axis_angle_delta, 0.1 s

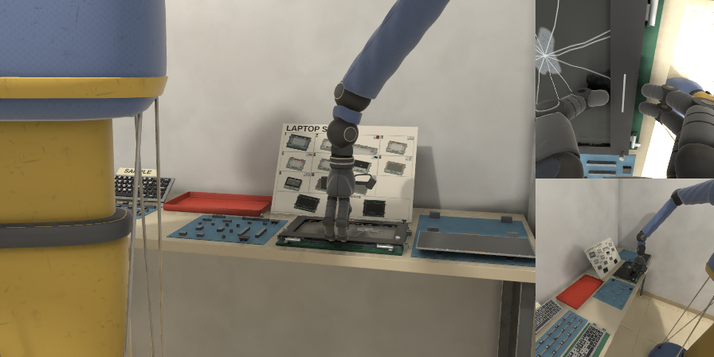R 393 -635 13, 0 1 -100, -92 39 0, 47, tips 0 -36 159, 15 34 160, -15 34 160. Base. Camera -1107 -268 442, 98 -12 -18, -12 -99 0

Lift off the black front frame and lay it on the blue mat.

position: 0.0 -0.1 -0.4; rotation: -0.11 -0.99 -0.13 0.2; gripper: 4.6; thumb: 0.0 0.1 0.0; index: 0.0 -0.1 0.0; middle: 0.0 -0.1 0.0
base: 0.0 0.0 0.0
